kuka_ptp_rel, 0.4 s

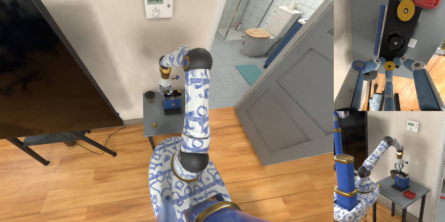R joints 24 42 24 88 -19 55 -145, 576 -71 843, 0 -1 -100, -88 48 0, 21, tips 0 -19 146, 16 9 145, -16 8 145. Torso joints 464. Base. Camera 7 127 1476, 53 -19 -83, -34 -94 0

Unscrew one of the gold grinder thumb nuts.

PTP_REL {A1 2.59, A2 0.93, A3 4.07, A4 -0.15, A5 -3.10, A6 0.92, A7 -15.41}
GRIP(26.3)
SET_thumb({thumb_x 0.0, thumb_y -7.3, thumb_z 1.8})
SET_index({index_x 7.2, index_y 5.4, index_z 2.3})
SET_middle({middle_x -7.6, middle_y 3.1, middle_z 2.5})
